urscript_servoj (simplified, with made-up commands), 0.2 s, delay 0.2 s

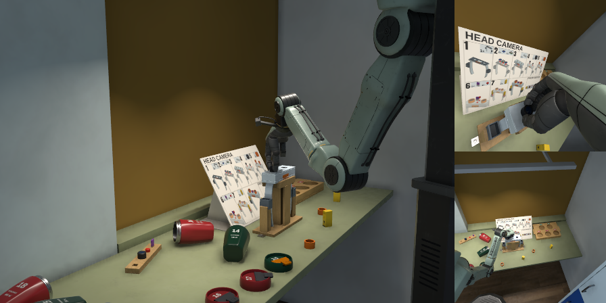R joints 0 22 106 -12 -93 17, 683 -29 1022, 0 0 -100, 93 -37 0, 17, tips 18 37 148, 31 75 149, 8 73 150, -14 51 67. Torso joints 720. Base. Camera -663 827 1327, 89 -44 -16, -44 -90 -1
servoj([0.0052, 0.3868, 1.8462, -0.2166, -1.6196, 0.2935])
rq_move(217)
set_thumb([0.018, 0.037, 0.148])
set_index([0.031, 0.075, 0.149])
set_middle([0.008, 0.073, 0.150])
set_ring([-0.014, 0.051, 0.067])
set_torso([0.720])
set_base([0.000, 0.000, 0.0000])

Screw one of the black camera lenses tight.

servoj([-0.0225, 0.3931, 1.8320, -0.2892, -1.6352, 0.3781])
rq_move(249)
set_thumb([0.022, 0.055, 0.143])
set_index([0.029, 0.067, 0.147])
set_middle([0.008, 0.064, 0.146])
set_base([0.000, 0.000, -0.0003])
